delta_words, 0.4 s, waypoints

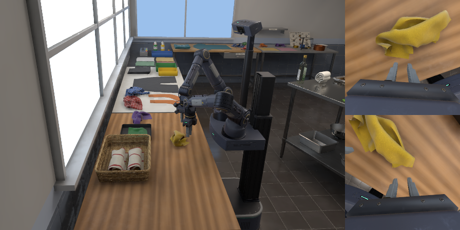R 99 818 1823, 0 100 0, -74 0 67, 26. L 124 832 1653, 0 100 0, 44 0 90, 26. Base. Camera 905, 1 39 92, 100 -2 0

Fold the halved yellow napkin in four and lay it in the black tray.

R right 0 L left 2 down 59 away 10 cw 5 B500500500
